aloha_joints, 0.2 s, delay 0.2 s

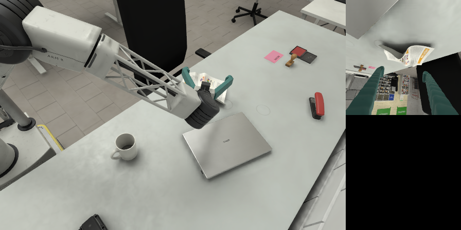R joints -44 41 85 76 66 60, 540 976 872, -47 77 -42, -85 -52 1, 190. Torso joints 185. Camera 943 306 1535, -41 45 -79, 70 71 4
[-0.774, 0.715, 1.484, 1.324, 1.147, 1.054, 1.00, 0.185]

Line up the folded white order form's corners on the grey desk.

[-0.834, 0.657, 1.338, 0.912, 1.078, 1.433, 1.00, 0.185]
